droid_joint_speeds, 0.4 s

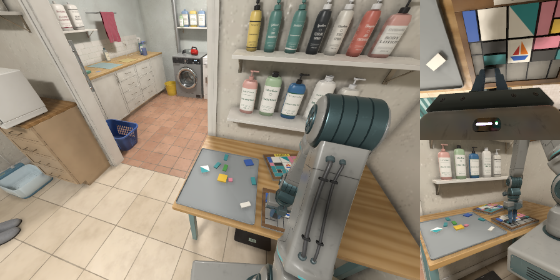R joints 18 27 -4 138 8 15 -15, 371 -122 43, 1 0 -100, -23 -97 0, 22. Torso joints 485. Base. Camera 9 154 749, 78 4 -62, 5 -100 0

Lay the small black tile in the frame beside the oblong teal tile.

[0.03, 0.07, 0.03, 0.01, 0.01, -0.09, -0.01, 0.84, 0.000, 0.000, 0.000, 0.000]
